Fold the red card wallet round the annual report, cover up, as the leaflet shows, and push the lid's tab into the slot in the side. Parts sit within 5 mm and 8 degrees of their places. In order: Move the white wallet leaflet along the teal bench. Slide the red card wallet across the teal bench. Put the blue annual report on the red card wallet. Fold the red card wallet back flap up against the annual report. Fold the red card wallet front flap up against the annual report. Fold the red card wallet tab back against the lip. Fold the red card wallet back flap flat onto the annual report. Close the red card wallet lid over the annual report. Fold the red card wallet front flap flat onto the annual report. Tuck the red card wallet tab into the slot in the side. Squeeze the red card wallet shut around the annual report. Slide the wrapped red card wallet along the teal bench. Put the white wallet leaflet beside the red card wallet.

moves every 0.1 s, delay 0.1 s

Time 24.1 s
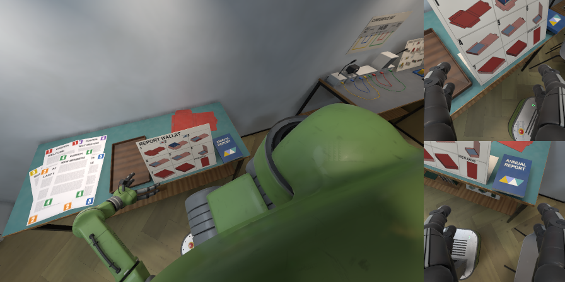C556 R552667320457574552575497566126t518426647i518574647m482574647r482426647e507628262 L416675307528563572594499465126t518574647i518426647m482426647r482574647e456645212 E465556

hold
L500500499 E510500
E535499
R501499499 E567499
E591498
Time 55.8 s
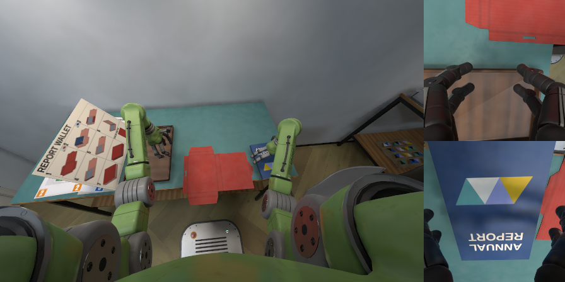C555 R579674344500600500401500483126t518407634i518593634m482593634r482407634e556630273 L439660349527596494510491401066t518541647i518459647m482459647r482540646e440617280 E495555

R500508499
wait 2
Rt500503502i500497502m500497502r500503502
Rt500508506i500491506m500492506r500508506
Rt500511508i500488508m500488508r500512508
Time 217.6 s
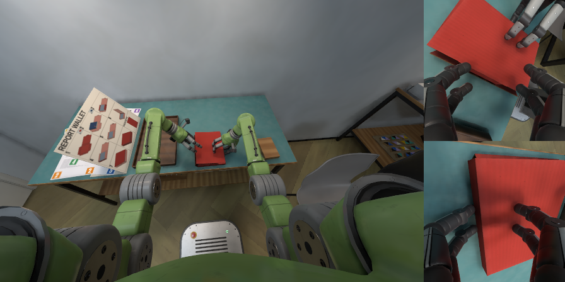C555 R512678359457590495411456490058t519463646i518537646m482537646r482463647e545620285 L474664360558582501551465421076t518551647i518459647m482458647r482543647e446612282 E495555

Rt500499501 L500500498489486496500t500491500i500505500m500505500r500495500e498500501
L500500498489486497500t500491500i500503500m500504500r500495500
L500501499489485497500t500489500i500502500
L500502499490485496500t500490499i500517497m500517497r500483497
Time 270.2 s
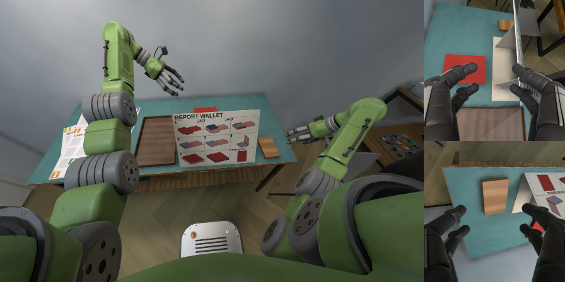C555 R601638350466591523406470481084t518450647i518550647m482550647r482450647e573599278 L462596392569573495508486401052t518534647i518467647m482467646r482534646e433566320 E495555

hold
L499500497
L498500497
L498500497
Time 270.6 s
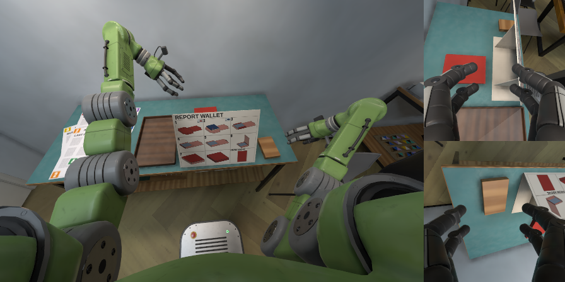C555 R601637350466591523406470481084t518450647i518550647m482550647r482450647e573599278 L462596392569573495508486401052t518534647i518467647m482467646r482534646e433566320 E495555

hold
hold
hold
hold
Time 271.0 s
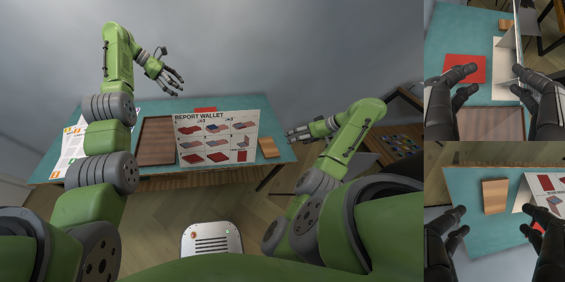C555 R601637350466591523406470481084t518450647i518550647m482550647r482450647e573599278 L461596392569573495508486401052t518534647i518467646m482467646r482534646e433566320 E495555

hold
hold
hold
hold
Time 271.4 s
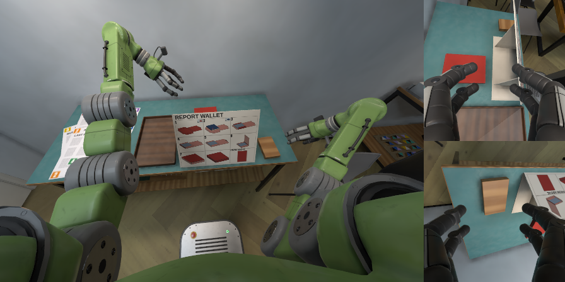C555 R601637350466591523406470481084t518450647i518550647m482550647r482450647e573599278 L461596392569573495508486401052t518534647i518467646m482467646r482534646e433566320 E495555

done
